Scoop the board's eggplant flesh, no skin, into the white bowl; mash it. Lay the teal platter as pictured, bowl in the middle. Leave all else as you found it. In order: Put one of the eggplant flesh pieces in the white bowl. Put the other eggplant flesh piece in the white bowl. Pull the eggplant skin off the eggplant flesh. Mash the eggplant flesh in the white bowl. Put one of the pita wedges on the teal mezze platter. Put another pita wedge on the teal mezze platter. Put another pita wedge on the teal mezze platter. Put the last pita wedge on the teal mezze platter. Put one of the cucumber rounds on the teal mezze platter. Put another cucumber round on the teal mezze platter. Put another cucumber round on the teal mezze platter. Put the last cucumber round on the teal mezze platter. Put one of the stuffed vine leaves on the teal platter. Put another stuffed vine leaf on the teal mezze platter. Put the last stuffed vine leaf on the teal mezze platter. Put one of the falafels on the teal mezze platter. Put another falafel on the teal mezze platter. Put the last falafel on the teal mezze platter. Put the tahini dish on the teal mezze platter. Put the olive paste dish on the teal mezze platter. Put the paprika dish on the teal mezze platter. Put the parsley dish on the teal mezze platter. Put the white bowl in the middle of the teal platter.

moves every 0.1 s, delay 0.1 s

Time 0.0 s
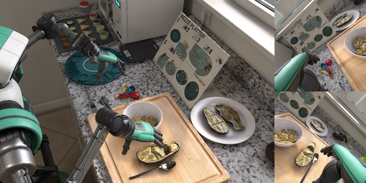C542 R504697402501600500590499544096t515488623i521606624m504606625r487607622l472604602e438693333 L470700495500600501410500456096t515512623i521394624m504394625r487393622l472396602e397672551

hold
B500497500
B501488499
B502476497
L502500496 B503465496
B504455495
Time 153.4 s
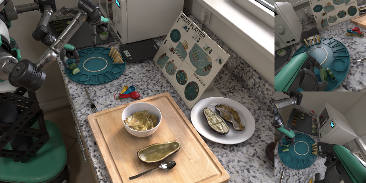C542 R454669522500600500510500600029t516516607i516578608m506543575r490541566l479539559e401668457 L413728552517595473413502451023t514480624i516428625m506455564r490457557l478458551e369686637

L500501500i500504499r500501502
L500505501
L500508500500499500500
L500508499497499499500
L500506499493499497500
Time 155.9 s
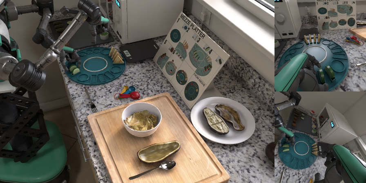C542 R454669522500600500510500600029t516516607i516578608m506543575r490541566l479539559e401668457 L413733553529583452414501450034t515487624i515420625m506456572r490458563l478461557e362695648

Ll501500501
Ll501500501
Lr500501501
hold
L499494502r500501501
L497480506
L495470515502503500500
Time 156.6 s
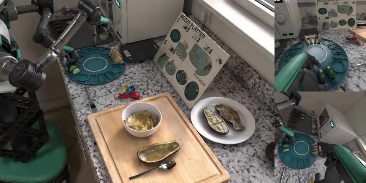C542 R454669522500600500510500600029t516516607i516578608m506543575r490541566l479539559e401668457 L413732554529583452414501449034t515487624i515420625m506456574r490459565l479461559e362695648

L493468529506510500500e478478530
L493473545509518501500e460478545
L493481557512525501500e444482552
L493488563514528501500e437487547
L493490564515529501500
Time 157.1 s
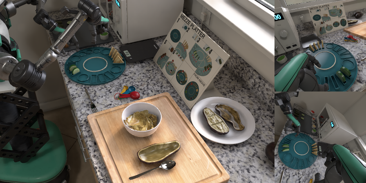C542 R454669522500600500510500600029t516516607i516578608m506543575r490541566l479539559e401668457 L408719574515590459403505475034t515487624i515420625m506456574r490460566l479461560e346686664

L493491563515529501500
L492493563515530500500
L492496563515530498500
L491499564514530496500
L491502564514529494500
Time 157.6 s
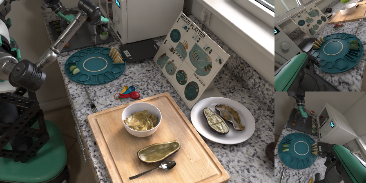C542 R454669522500600500510500600029t516516607i516578608m506543575r490541566l479539559e401668457 L402716610499598483406504533034t515487624i515420625m506456574r490460566l479461560e313684678

L490504564514529492500
L490506563513529491500
L489508564512530490500e473501500
L489509564512530490500
L489509564512529490500
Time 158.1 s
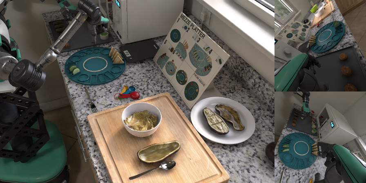C542 R454669522500600500510500600029t516516607i516578608m506543575r490541566l479539559e401668457 L397719640509600501431505572034t515487624i515420625m506456574r490460566l479461560e299686678

L490514555511526491500
L494521539508519493500
L497522522505511496500
L498513509
hold
